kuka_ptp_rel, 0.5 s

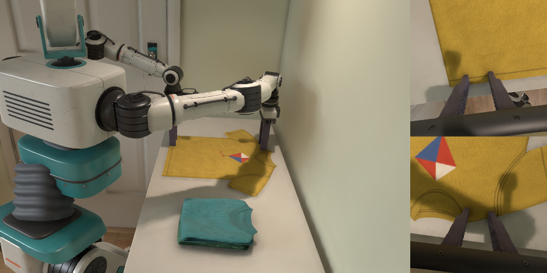R joints 94 42 -105 50 -80 83 -110, 591 -420 16, 0 0 -100, 89 45 0, 40. L joints 105 -10 -113 71 113 -72 12, 436 -106 16, 0 0 -100, -89 -45 0, 40. Torso joints 229. Base. Camera -551 -729 630, 80 39 -45, 46 -89 5

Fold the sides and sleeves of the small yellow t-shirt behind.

R: PTP_REL {A1 -0.48, A2 -0.30, A3 0.08, A4 -0.73, A5 0.19, A6 -0.14, A7 -0.42}
L: PTP_REL {A1 -0.34, A2 -0.08, A3 -0.16, A4 -0.11, A5 -0.24, A6 0.22, A7 0.03}
